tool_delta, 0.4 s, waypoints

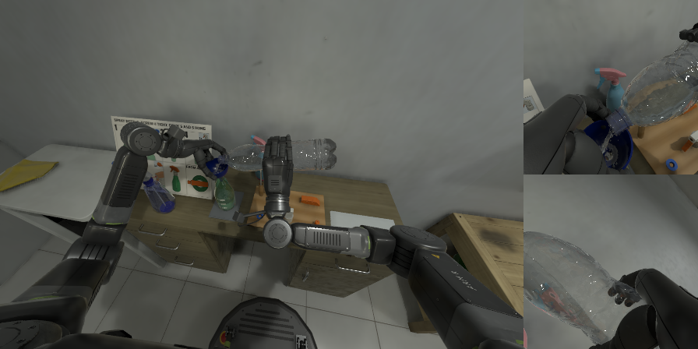R 38 336 394, 19 17 97, -16 -97 20, 70, tips 16 4 126, 21 92 127, 4 86 126, -13 90 122, -28 105 101. L -136 395 396, 48 86 -17, -37 2 -93, 61, tips 15 -8 124, 23 -82 125, 6 -86 125, -10 -43 56, -22 -42 51. Base. Head 7 44. Camera 610, 0 73 68, 100 1 0

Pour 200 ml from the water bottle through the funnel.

R500502500500500499485t500522500i500490501m500487498r500496500l500500500 L500500500500500500485t500489499i500505500m500506500r500500500l500500500
